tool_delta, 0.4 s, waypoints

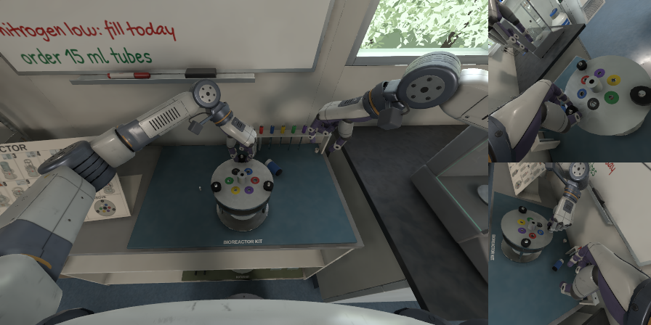R 205 339 351, 0 100 1, -78 -1 63, 22, tips 15 21 124, 15 73 126, 6 44 74, -10 40 66, -21 39 60. L -6 449 397, 0 100 -1, -96 1 29, 8, tips 26 -32 123, 15 -63 125, 7 -45 63, -10 -43 56, -22 -42 51. Base. Head 0 50. Camera 1434, 0 77 64, 100 0 0

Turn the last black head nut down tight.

R499501501500500500501t500500500i500499500m500500500l501500499 L496502499500499492507t501506500i500494500m500500500r500500499l501500500 B500500500
